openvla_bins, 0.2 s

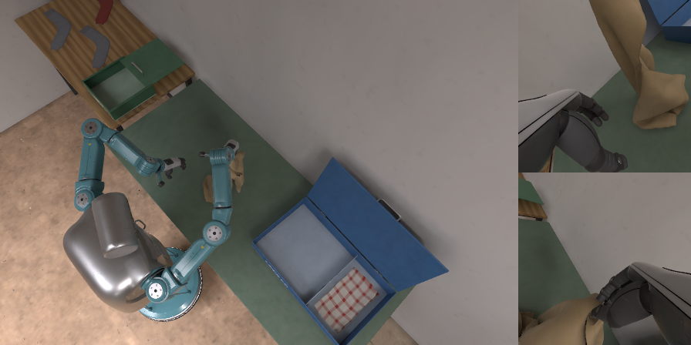R -123 -72 1517, -4 40 91, 42 -82 38, 0, tips 17 39 124, 21 57 124, 5 51 127. L -397 -2 1662, -5 41 91, -72 62 -31, 60, tips 15 -9 125, 21 -84 126, 4 -84 125. Base. Camera 1827, 4 -41 -91

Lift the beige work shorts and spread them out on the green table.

129 117 109 128 127 126 1 128 128 128 128 128 128 128 128 128 128 128 128 128 128 128 160 128 128 128 128 128 128 128 128 128 128 128 128
